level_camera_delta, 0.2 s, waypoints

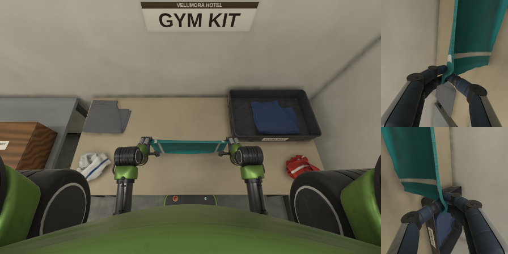R 198 764 296, -7 61 79, 0 -79 61, 0, tips 0 -7 143, 12 2 145, -12 0 145. L -211 765 295, 7 60 79, 0 80 -60, 0, tips 0 8 145, 12 -3 146, -12 -3 147. Base. Head 0 64. Camera 1028, 0 90 44, 100 0 0

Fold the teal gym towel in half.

R500514505499500500501t500527482i500479488m500478487 L500513506498499500500t500470480i500523486m500526484
